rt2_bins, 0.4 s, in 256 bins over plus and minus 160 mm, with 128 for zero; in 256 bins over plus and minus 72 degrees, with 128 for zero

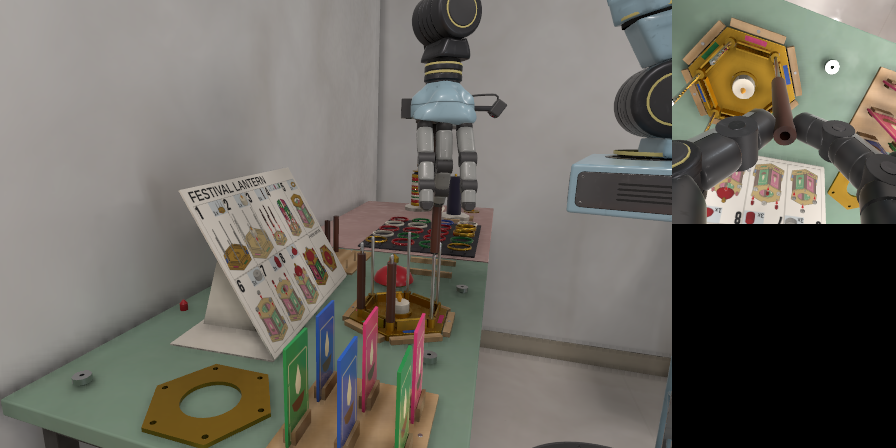R 356 336 253, -3 6 -100, -50 87 7, 9, tips 0 -18 175, 30 94 176, 0 15 177, -30 95 177. Camera 88 1027 357, 55 -81 -21, -82 -57 0

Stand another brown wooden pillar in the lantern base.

0 128 128 108 128 128 128 255 128 128 128 128 128 128 128 128 128 128 128 128
